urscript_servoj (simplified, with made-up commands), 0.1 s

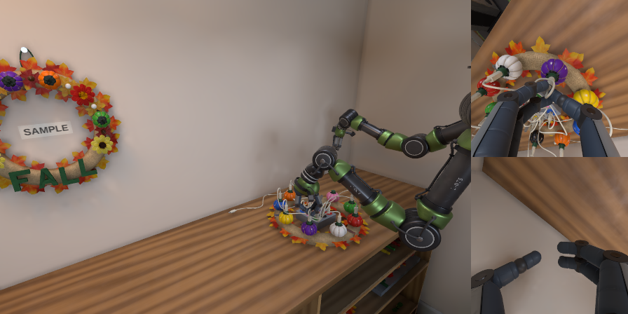R joints -6 47 64 -33 -71 -125, 823 -198 196, 27 0 -96, -69 70 -19, 22, tips 0 -20 129, 12 19 130, -12 19 130. L joints 28 9 121 -3 -98 -157, 473 401 129, 1 -23 -97, 66 73 -16, 0, tips 0 5 143, 12 -9 147, -12 -1 143. Torso joints 613. Base. Camera -89 1071 630, 81 -50 -31, -53 -85 -3
right: servoj([-0.1121, 0.8265, 1.1225, -0.5815, -1.2363, -2.1887])
right: rq_move(211)
right: set_thumb([0.000, -0.020, 0.129])
right: set_index([0.012, 0.019, 0.130])
right: set_middle([-0.012, 0.019, 0.130])
left: servoj([0.4847, 0.1564, 2.1077, -0.0575, -1.7097, -2.7437])
left: rq_move(255)
left: set_thumb([0.000, 0.005, 0.143])
left: set_index([0.012, -0.009, 0.147])
left: set_middle([-0.012, -0.001, 0.143])
set_torso([0.613])
set_base([0.000, 0.000, 0.0000])

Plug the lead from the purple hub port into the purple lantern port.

right: servoj([-0.1120, 0.8268, 1.1208, -0.5811, -1.2357, -2.1882])
right: rq_move(210)
right: set_thumb([0.000, -0.021, 0.129])
left: servoj([0.4849, 0.1584, 2.1075, -0.0576, -1.7115, -2.7438])
left: rq_move(195)
left: set_thumb([0.000, 0.025, 0.145])
left: set_index([0.012, -0.024, 0.147])
left: set_middle([-0.012, -0.023, 0.146])
set_base([0.000, 0.000, -0.0002])
